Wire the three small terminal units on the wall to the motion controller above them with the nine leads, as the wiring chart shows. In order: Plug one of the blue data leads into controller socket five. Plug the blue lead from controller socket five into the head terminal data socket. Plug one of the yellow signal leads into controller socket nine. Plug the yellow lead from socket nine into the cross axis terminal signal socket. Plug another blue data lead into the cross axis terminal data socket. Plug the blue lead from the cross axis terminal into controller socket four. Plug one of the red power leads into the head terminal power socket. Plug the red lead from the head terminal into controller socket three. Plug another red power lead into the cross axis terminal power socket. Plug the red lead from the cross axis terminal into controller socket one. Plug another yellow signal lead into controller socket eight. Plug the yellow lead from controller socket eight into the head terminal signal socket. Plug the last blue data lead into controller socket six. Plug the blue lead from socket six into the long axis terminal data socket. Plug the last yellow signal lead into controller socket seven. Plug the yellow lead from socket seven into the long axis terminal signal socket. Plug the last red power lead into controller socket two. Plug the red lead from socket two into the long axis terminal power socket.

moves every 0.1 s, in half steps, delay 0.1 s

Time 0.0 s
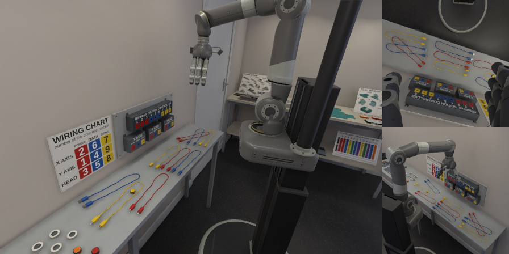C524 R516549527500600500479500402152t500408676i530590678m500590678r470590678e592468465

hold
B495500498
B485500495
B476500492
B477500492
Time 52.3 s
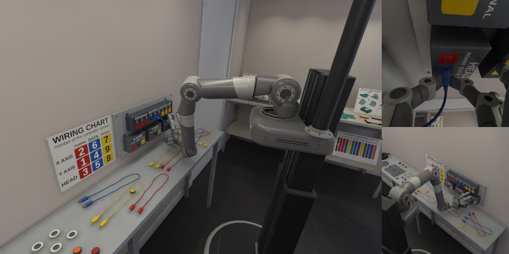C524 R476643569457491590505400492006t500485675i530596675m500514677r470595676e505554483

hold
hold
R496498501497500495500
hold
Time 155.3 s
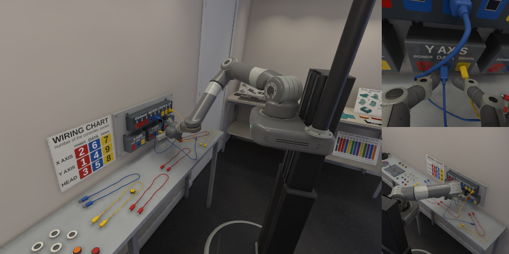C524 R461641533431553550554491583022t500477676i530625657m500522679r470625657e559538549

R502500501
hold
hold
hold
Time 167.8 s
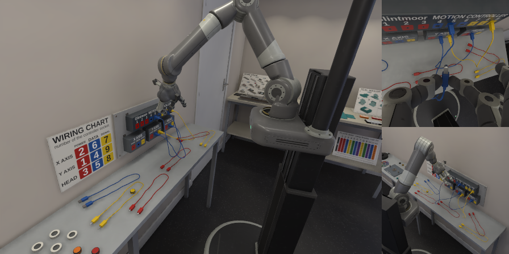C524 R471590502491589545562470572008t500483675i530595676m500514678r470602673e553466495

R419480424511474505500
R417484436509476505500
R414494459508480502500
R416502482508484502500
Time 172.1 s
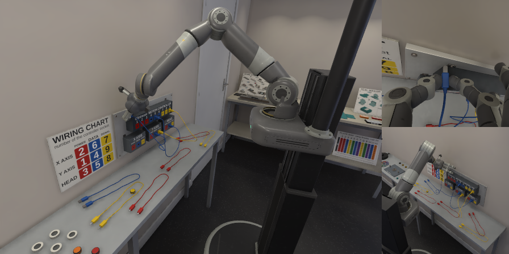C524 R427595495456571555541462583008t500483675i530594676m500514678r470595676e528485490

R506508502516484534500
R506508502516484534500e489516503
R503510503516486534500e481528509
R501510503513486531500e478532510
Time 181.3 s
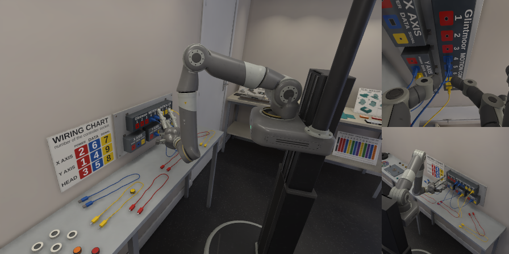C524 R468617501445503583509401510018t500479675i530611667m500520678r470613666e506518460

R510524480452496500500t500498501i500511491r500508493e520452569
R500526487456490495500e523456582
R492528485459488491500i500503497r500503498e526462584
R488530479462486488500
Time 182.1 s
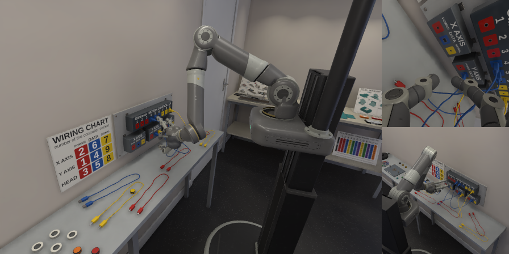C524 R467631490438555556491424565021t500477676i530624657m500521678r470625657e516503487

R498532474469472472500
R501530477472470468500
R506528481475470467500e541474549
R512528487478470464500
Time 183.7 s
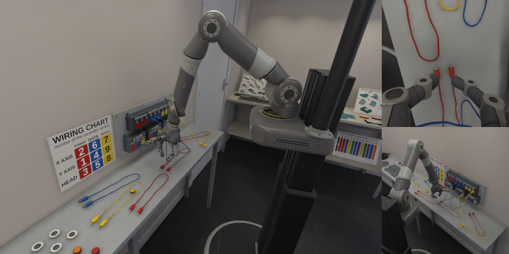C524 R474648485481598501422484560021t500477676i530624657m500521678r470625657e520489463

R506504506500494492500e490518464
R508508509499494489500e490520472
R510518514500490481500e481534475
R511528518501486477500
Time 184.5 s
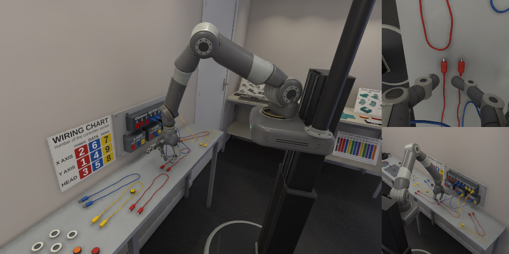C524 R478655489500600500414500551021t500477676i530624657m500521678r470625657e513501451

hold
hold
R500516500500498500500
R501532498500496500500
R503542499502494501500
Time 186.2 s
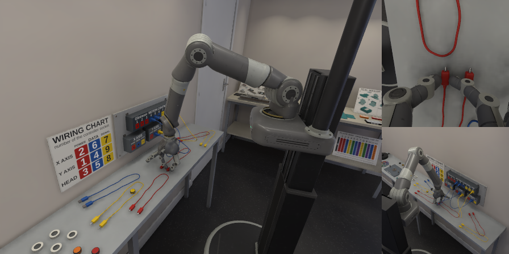C524 R478668488500600500411500546012t500481676i530624657m500516679r470624657e508511455

Rt500507497i500493506m500488495r500493506
Ri500493506r500492506
R498504499i500492506r500492506
R497494501i500492506r500492506
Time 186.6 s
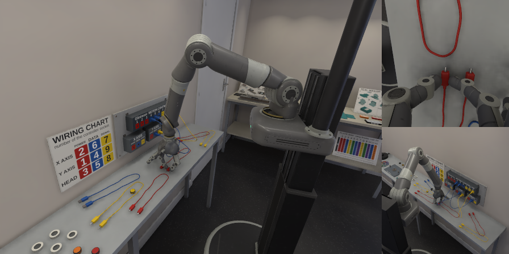C524 R478668488500600500411500546010t500482675i530618662m500515678r470616664e508511455

R498482499i500492506r500492505
R499464496t500507498i500492505r500492505
R497448491i500492505r500492505
R487438475500504500500i500492505r500492505e524460457
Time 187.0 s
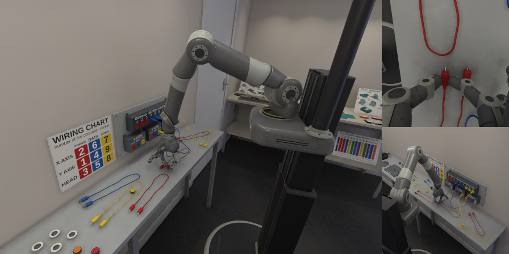C524 R478663487500600500411500546010t500482675i530608669m500515678r470607670e510508454

R478434456498506499500i500492505r500492505e529460442
R469426438497508501500e533460433
R462422425497510501500
R462418421497510501500
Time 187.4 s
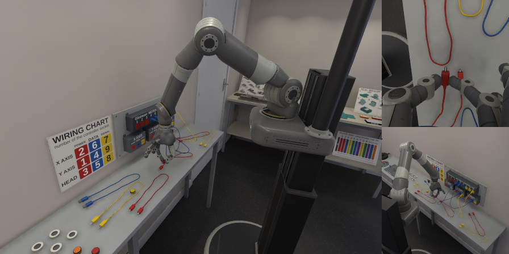C524 R473649478499600499414499550010t500482675i530601674m500515678r470599675e516498443

R460414420497512501500
R462406427496516501500
R467398439495520503500
R471390453492526504500
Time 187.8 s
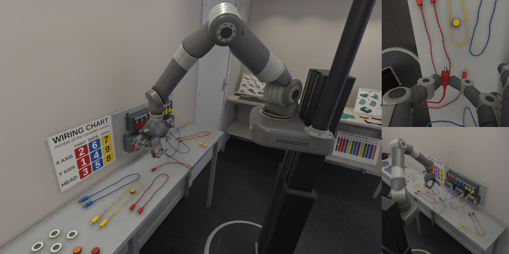C524 R464629461497600497419499559010t500482675i530599675m500515678r470598676e526489430

R477384466492532506500e554452481
R483380480492536506500
R487378490491538508500
R489376496493540508500
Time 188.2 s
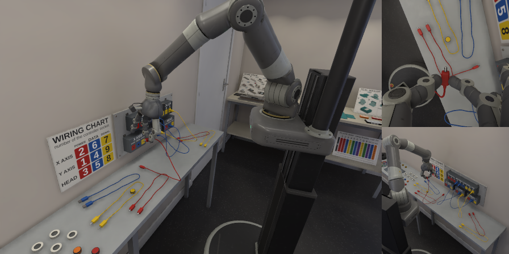C524 R459604453491599493435499576010t500482675i530599675m500515678r470598676e539477425

R490376499493540508500
R489376496495540511500e566462496
R490376497496540511500e564468491
R491376495497540510500e561472492
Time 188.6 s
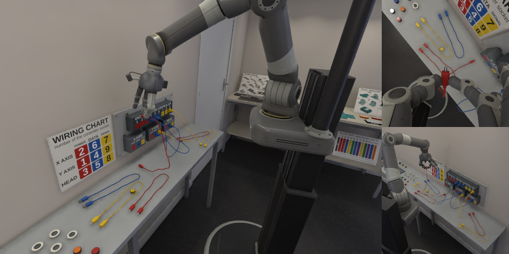C524 R456572452479597493466499594010t500482675i530599675m500515678r470598676e554467425

R489378496497540510500e555480492
R489386496499538510500e548488488
R490400497499534510500e536492484
R492438500500528508500e521500481
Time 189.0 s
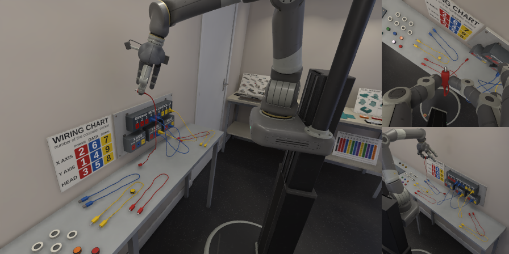C524 R454546451469595499495500600010t500482675i530599675m500515678r470598676e567461423

R492482506503522505500
R493524515503514503500
R495550522506508502500
R495564536511512504500
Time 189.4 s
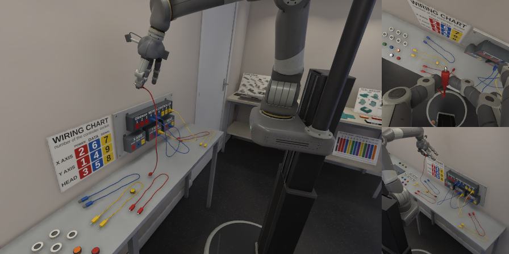C524 R453543452466594504509499600010t500482675i530599675m500515678r470598676e569462419

R495568549520518504500
R493570556526522504500
R491572564529526503500
R487570567529526501500
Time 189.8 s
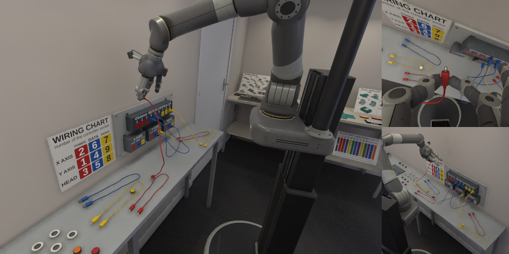C524 R451560464466591524524484596010t500482675i530599675m500515678r470598676e563471409

R482568566527524500500
R473564559521518500500
R465558552517514499500
R459552546513510500500
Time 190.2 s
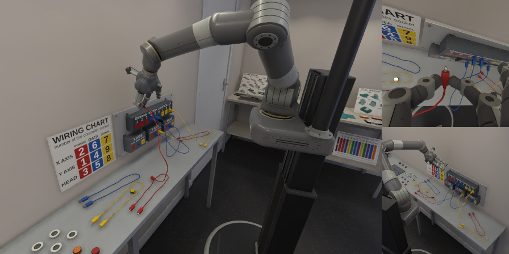C524 R447574479473585545539467586010t500482675i530599675m500515678r470598676e549489399

R454546540508506500500
R452538533
R451534529502500501500
R454528526
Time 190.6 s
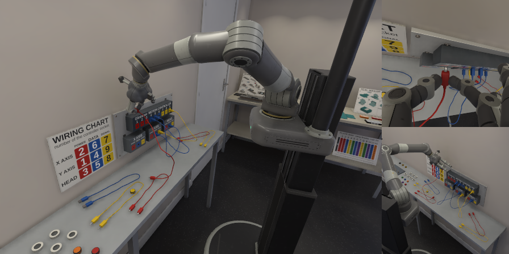C524 R437584487476583550543463582010t500482675i530599675m500515678r470598676e536502401

R458526520
R468518515
R480512511
R490506505
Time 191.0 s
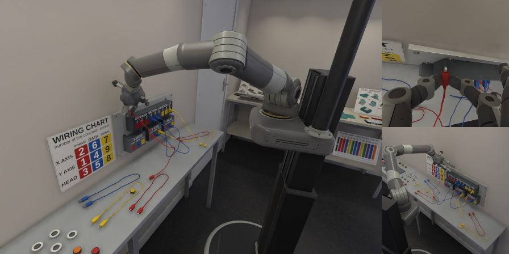C524 R428589492476583551543462582010t500482675i530599675m500515678r470598676e527508406

hold
hold
hold
hold
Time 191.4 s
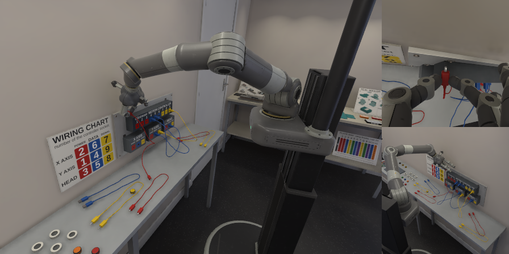C524 R428590492476583551543462582010t500482675i530599675m500515678r470598676e526509407

hold
hold
hold
hold
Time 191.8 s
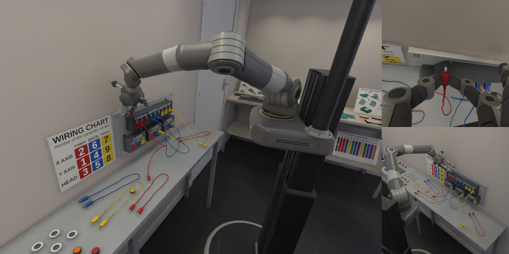C524 R428590492475583551543462582010t500482675i530599675m500515678r470598676e526509407

hold
hold
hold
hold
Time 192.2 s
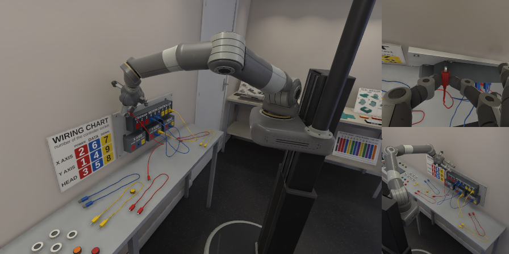C524 R428590492475583551543462582010t500482675i530599675m500515678r470598676e526509407

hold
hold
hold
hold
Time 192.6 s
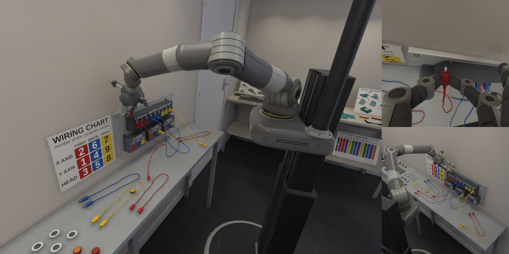C524 R428590492475583551543462582010t500482675i530599675m500515678r470598676e526509407

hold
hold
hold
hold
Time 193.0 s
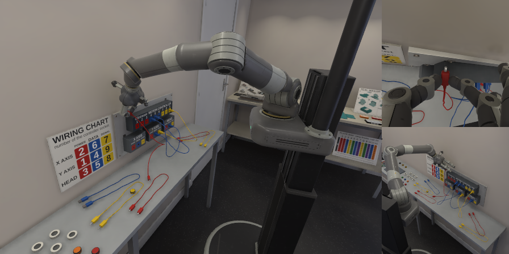C524 R428590492475583551543462582010t500482675i530599675m500515678r470598676e526509407

R499510504
R500518508m500491497r500501499
R500518506
R501510504m500492497r500500499
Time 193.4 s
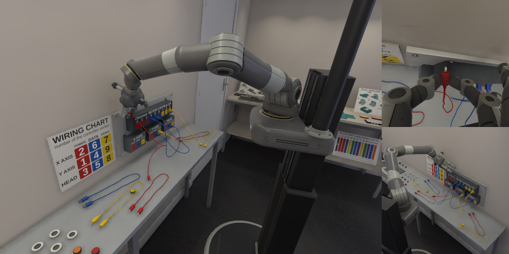C524 R427592493476583551543462582010t500482675i530599675m500515678r470598675e526510407

R499506504t500506498r500498500
R496504505r500497501
R494504506t500505498r500497501
R496506505m500492497
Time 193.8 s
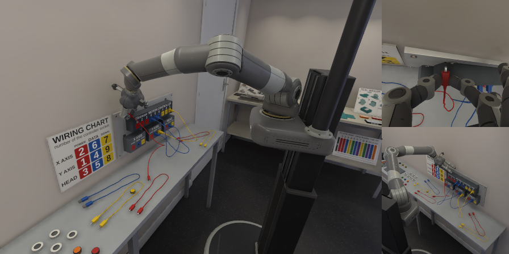C524 R427594494475583551543462582010t500482675i530599675m500516678r470596675e525511408

R499508504503498505500
R499508502507496513500
R502508501511492520500
R506506502514486528500
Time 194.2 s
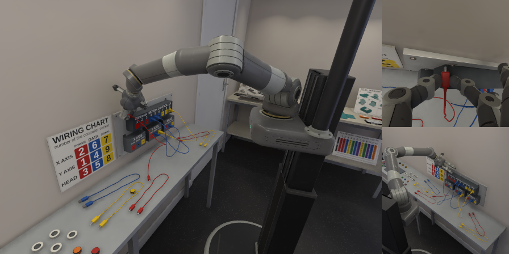C524 R426595495471580552543462582010t500482675i530599675m500516678r470594676e526511407

R506506502515486532500e533488468
R506506502515486532500
R505508504516488528500
R505506506515490526500
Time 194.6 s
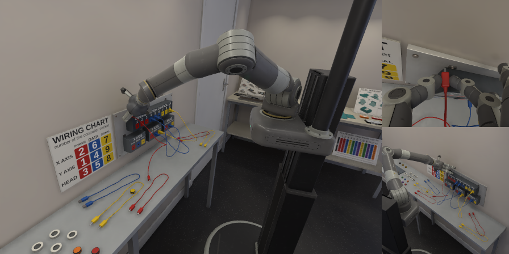C524 R427596495447563556543463582010t500482675i530599675m500516678r470594676e532508401

R505506504513490525500e493446548
R503506503514488528500e486466546
R502508501515486532500
R501506498510488522500
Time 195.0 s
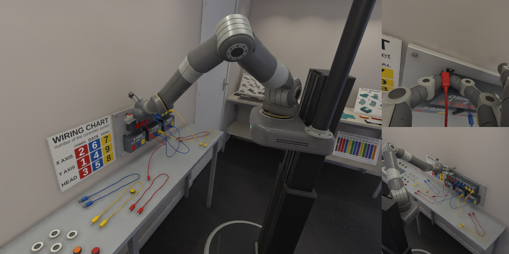C524 R427597496431544558544462581010t500482675i530599675m500516678r470594676e531499409

R501502498503494509500
R500500500
hold
hold
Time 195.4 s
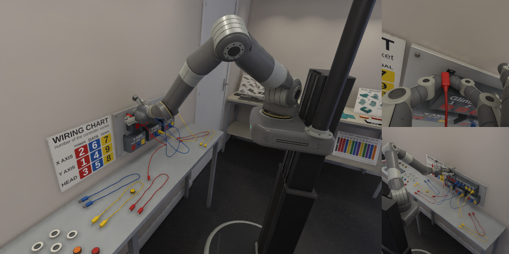C524 R427597495426537556543462582010t500482675i530599675m500516678r470594676e529499412

hold
hold
R509494497
R521488492t500512495i500503498m500481492r500506498
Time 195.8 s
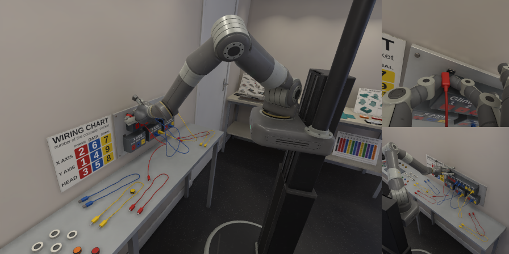C524 R427597495426537556543463582010t500482675i530599675m500516678r470594676e529499412

R540480492499502497500t500522490i500504497m500466483r500507497e529474486
R558478497497504495500t500529484i500502498m500456473r500504498
R575488515493506489500i500498501r500499500
R587500537488508484500t500529484i500495503r500496502
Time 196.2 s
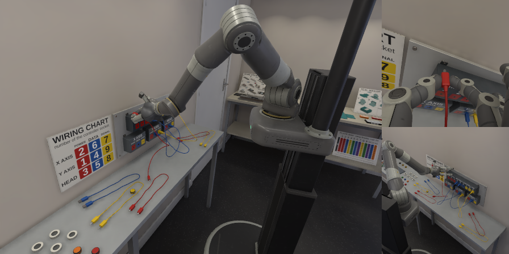C524 R438593494428540557544463582008t500483675i530602673m500515677r470600674e535493410

R593504552487510481500i500494503r500496502
R597506553487510481500t500528485i500496502m500456473
R600506550488512479500
R599506552486512479500
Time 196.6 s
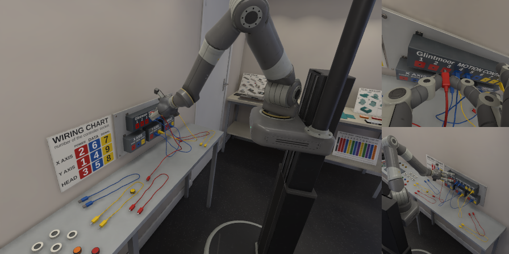C524 R459594504439555557545465582008t500484674i530596676m500515677r470596676e541478421

R597506553485510481500
R596508555487510481500i500499500r500499500
R593518558490508484500
R583530562490506491500e498482575
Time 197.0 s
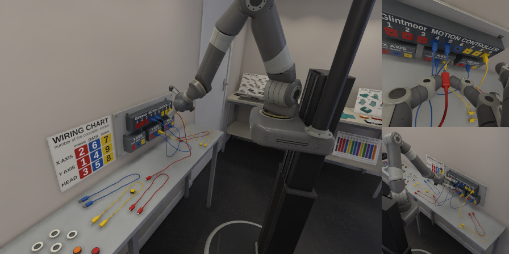C524 R479596514450567555546467582008t500484674i530596676m500515677r470595676e548467435

R567544567493506496500e468506568
R552556569496504499500e442528559
R532560560500500508500e421552557
R516562551505496518500
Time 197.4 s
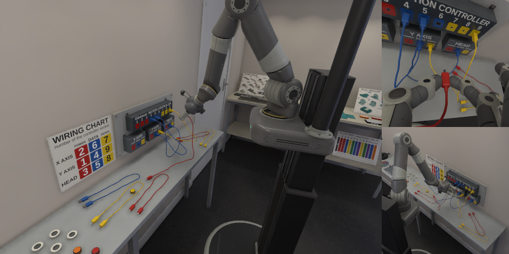C524 R495607530454571554548469582008t500484674i530595676m500515677r470595676e542467450

R510562547509494524500
R504562547511494526500
R498562546511494526500
R490564545511494524500
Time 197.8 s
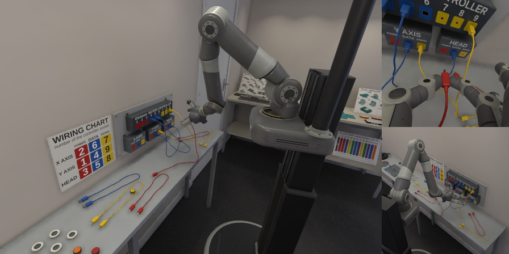C524 R497621541441558556550472582008t500484674i530595676m500515677r470595676e521487465

R475564547509494519500e455606576
R456560547507496513500
R443550541
R437542533
